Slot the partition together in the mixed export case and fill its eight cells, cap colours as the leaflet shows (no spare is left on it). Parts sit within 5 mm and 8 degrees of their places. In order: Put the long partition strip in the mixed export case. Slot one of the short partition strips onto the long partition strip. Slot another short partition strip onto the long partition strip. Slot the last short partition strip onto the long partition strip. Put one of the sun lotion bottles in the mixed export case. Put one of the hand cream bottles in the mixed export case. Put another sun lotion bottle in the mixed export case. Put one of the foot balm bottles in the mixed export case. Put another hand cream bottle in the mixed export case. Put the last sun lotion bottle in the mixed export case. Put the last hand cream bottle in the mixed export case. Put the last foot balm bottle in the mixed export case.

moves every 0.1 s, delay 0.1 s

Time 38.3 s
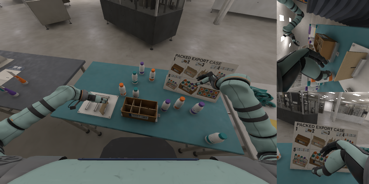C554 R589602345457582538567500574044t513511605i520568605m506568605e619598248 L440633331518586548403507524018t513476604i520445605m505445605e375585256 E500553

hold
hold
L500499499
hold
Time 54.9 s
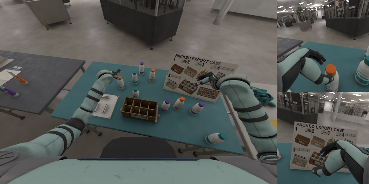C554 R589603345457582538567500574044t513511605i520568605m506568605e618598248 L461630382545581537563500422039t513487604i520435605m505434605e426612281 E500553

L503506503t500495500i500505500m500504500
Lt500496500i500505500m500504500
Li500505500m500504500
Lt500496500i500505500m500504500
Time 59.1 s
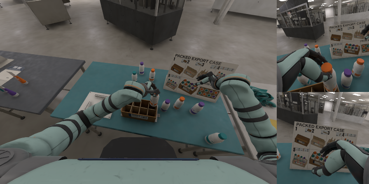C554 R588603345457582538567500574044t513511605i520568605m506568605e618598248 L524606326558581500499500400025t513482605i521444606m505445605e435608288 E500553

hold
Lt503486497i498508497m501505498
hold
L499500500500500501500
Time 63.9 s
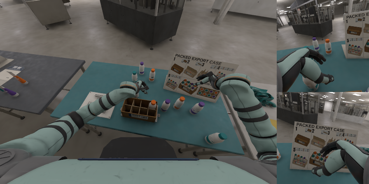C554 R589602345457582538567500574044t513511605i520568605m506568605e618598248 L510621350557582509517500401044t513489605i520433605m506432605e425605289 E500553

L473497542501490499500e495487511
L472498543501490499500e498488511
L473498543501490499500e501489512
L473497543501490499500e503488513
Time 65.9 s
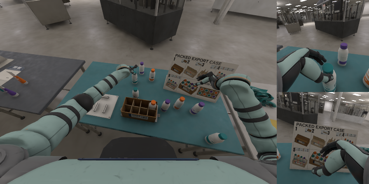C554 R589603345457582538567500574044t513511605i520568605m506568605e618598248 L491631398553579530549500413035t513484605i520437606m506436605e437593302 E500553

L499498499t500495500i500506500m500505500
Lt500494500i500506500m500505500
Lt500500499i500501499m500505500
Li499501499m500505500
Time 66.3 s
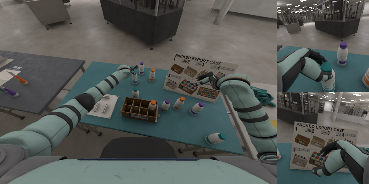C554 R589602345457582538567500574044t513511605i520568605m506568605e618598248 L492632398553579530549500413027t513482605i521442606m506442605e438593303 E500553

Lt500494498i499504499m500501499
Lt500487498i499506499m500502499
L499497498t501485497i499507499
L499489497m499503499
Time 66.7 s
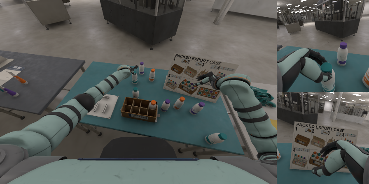C554 R589602345457582538567500574044t513511605i520568605m506568605e618598248 L492632398553579530549501413026t512481604i520443605m506442605e438593302 E500553

L499479494500501500500t502488498m499504499e491496502
L500470484500504500500t502488498i499508498m499505498
L501464473500507500500t502487498
L501462467500509500500t502486497i499509498m500506498
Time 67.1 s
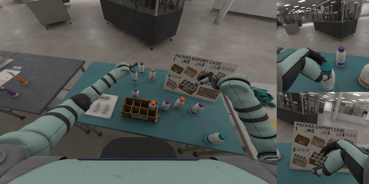C554 R589603345457582538567500574044t513511605i520568605m506568605e618598247 L492620392554579528545501410025t512481605i520443606m505443605e430593301 E500553

L501461464500510500500t502484496m500506498
L501461463499510500500i499509498e477497496
L502461463499510500500e479494498
L502461463499511500500e482493499
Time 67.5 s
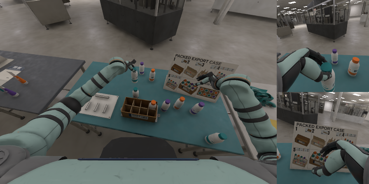C554 R589603345457582538567500574044t513511605i520568605m506568605e618598248 L493604376557579520532501405025t512480605i520443606m505443605e421593299 E500553

L502464462499511500500e484493499
L502473457499510500500e484497496
L503484452499510499500e484502491
L503492449499511499500
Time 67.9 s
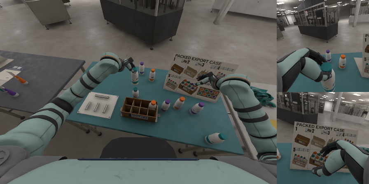C554 R589603345457582538567500574044t513511605i520568605m506568605e618598248 L494593358560579511517501401025t512480605i520443606m505443605e414592297 E500553

L503497447499511500500
L503500447499511500500
L503504451499510500500
L502519467499507500500
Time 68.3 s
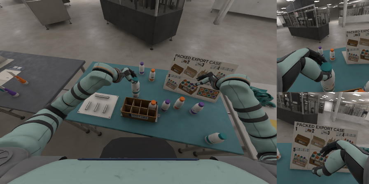C554 R589603345457582538567500574044t513511605i520568605m506568605e618598248 L496594336561579502502501400025t512480605i520443606m505443605e408596290 E500553

L500531484
L500528493
L499518497500501500500
L499508499
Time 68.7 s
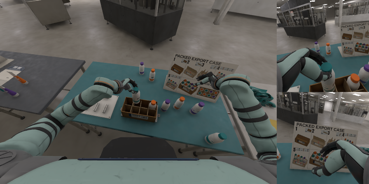C554 R589603345457582538567500574044t513511605i520568605m506568605e618598248 L496605332561579499499500400025t512480605i520443606m505443605e406602283 E500553

R499498499
Lt503485496i499510497
hold
hold
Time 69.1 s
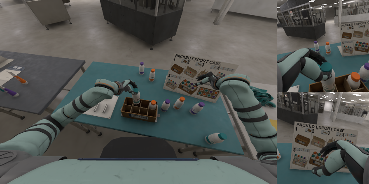C554 R589603345457582538567500574044t513511605i520568605m506568605e618598248 L496606332561580499499500400025t512480605i521443606m505443605e406603282 E500553

L500500499
L502502499499500499500
L501504499
L500504499
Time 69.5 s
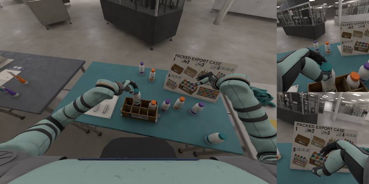C554 R589603345457582538567500574044t513511605i520568605m506568605e618598248 L497607332561579498499499400025t513481605i521443605m505443605e407603282 E500553

L500503499
L499503499
L499504499
L499504499
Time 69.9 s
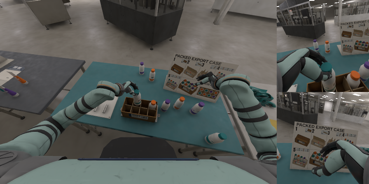C554 R589603345457582538567500574044t513511605i520568605m506568605e618598248 L497610332561579498499499400025t513481605i521443605m505443605e407604280 E500553

L499504499
L499504499
L499503499
L499501499
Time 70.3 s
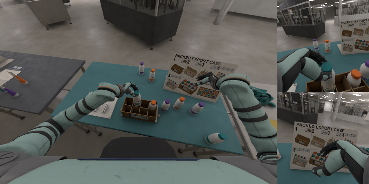C554 R589603345457582538567500574044t513511605i520568605m506568605e618598248 L497612332561579498499499400025t513481605i521443605m505443605e407605279 E500553

hold
hold
L499505498
L499513498
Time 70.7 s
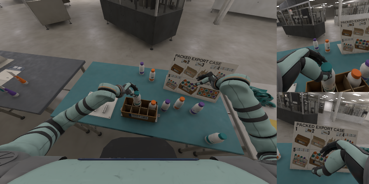C554 R589603345457582538567500574044t513511605i520568605m506568605e618598248 L497614332561579498499499400025t513481605i521443605m505443605e407606278 E500553

L499520499
L498524499
L498525499
L498524499
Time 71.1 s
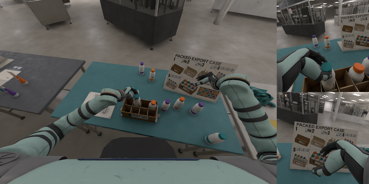C554 R589603345457582538567500574044t513511605i520568605m506568605e618598248 L497624332561579498498499400025t513481605i521443605m505443605e407609273 E500553

L498518499
L499512498t502488497i499507498m500504498
L499506498t501496499i499502499m500502499
Lt500501500i500499500m500499500
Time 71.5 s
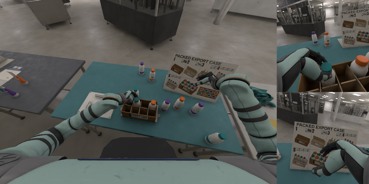C554 R589603345457582538567500574044t513511605i520568605m506568605e618598248 L497631332561579498499499400025t513481605i521443605m505443605e407611271 E500553

Lt500501500i500499500m500498500
Lt500501500i500498500m500498500
Lt500502500i500498500m500497500
Lt500505500i500493500m500494501
hold
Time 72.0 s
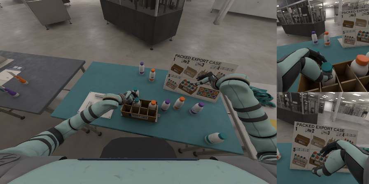C554 R589603346457582538567500574044t513511605i520568605m506568605e618598248 L497631332561579498499499400031t513484605i521440605m505440605e407611270 E500553

Lt500503500m500496500
hold
Li499500500
hold
Lt500499500
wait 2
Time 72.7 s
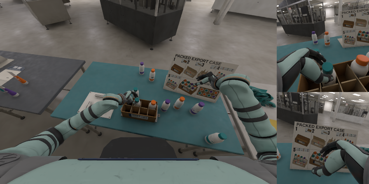C554 R589603346457582538567500574044t513511605i520568605m506568605e618598248 L497631332561579498499499400039t513487605i520435605m505435605e407611270 E500553

R493500506 L498489499
R485503514 L495479499500498500500t500503500i500498500m500497500
R476507524 L483474501500492500500
R470509532 L471475503500486501500e490497495
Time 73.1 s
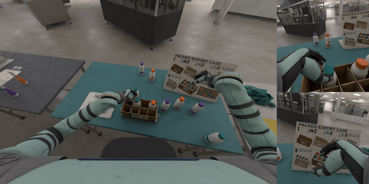C554 R583605352457582538567500574044t513511605i520568605m506568605e614600256 L493624332561579502504499400042t513488605i520434605m505433605e405610271 E500553

R466509536501500501500 L464481504500483501500e489499491
R464510536 L462487504500482501500e490501487
R464510536502499501500 L461489503500482501500
R465510537 L459489504500481502500
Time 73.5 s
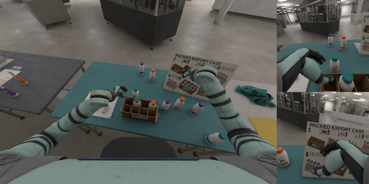C554 R570609366456581539567501575044t513511605i520568605m506568605e606603268 L480618334558580515526499404044t513489605i520433605m505432605e402609267 E500553

R465511537 L457489505500481502500
R465511537501500501500 L454488506500481502500
R465511537 L450488507500483502500e484492490
R465510537502499501500 L448487507500486501500
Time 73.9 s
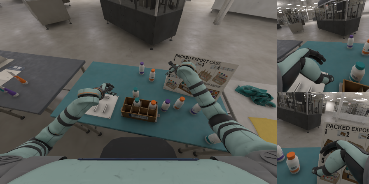C554 R553616385455580539566501575044t513511605i520568605m506568605e589602286 L457613338549581531554500416044t513489605i520433605m505432605e396608260 E500553

R467509535 L448487507500489501500
R471508531 L448487507500492501500
R479506522 L448487507500495501500
R487503513 L449487507500497501500
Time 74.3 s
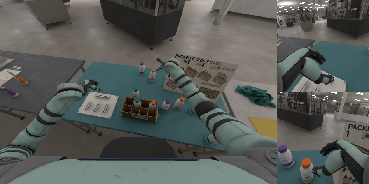C554 R541620399454580539565500576044t513511605i520568605m506568605e577597296 L434608342545582537564499423044t513489605i520433605m505432605e386600254 E500553

R495500505 L452487507500497501500
R500499500501500501500 L458488506
L470490504
L481493502501499500500
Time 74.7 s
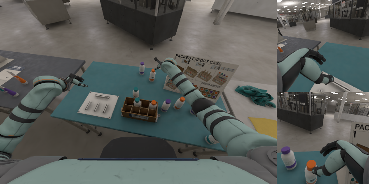C554 R539620401453579540565500576044t513511605i520568605m506568605e575596298 L416603345544582537566500425044t513489605i520433605m505432605e378592249 E500553

L492496501
hold
L501499499
hold
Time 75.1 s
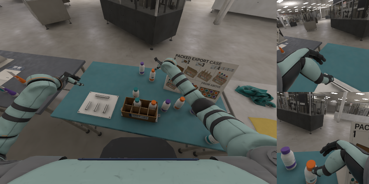C554 R539620401453579540565500576044t513511605i520568605m506568605e575596297 L413603346543582538566500425044t513489605i520433605m505432605e378592248 E500553

hold
hold
L502498499
L503497499
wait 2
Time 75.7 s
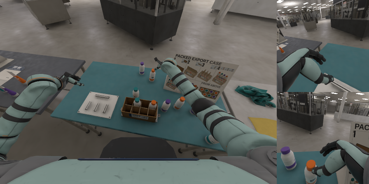C554 R539620401453579540565500576044t513511605i520568605m506568605e575596297 L414603346543582538567500425044t513489605i520433605m505432605e378592248 E500553

hold
R498505501
R494512504
R492517507
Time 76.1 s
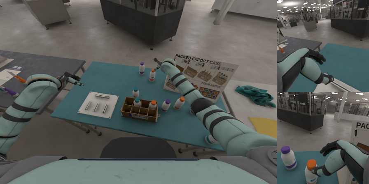C554 R538623402453579540565500576044t513511605i520568605m506568605e573596298 L414602346543582538566500425044t513489605i520433605m505432605e378592248 E500553

R491519508t500504500i500497500m500498500
R491516506t500506500i500495500m500495500
R494511504t500506500
R498505501t500505500i500495500m500495500
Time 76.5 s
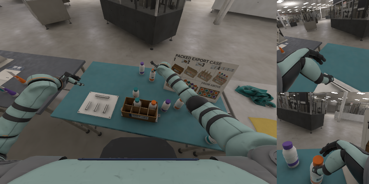C554 R534630405453579540565500576038t513514605i520564605m506565605e569594300 L414603346543582538566500425044t513489605i520433605m505432605e378592248 E500553

R500501499t500505500i500495500m500496500
Rt500505499i500495500m500496500
R501498499t500505499i500495500m500496500
Rt499500500i500497500m500496500
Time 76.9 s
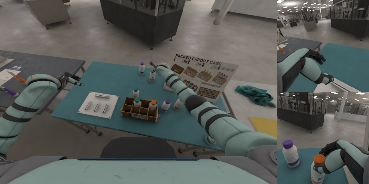C554 R534632405453579540565500576028t513519605i520559605m506560605e567594301 L414602346543582538566500425044t513489605i520433605m505432605e378592248 E500553

Ri500499500m499500500
Rt500505499i500498499m500499499
Rt501512497i499496499m500497499
R501497498t502515496i499494498m500494498
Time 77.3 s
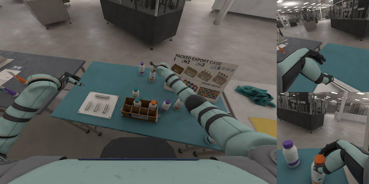C554 R534632405453579540565500576026t512520604i520558605m506559605e567594301 L414603346543582538566500425044t513489605i520433605m505432605e378592248 E500553

R500489497i499493499
R498479494500499500500m499493498e508499500
R491472484500496500500t502512497 Le498497501
R485467474500494500500 L501498498
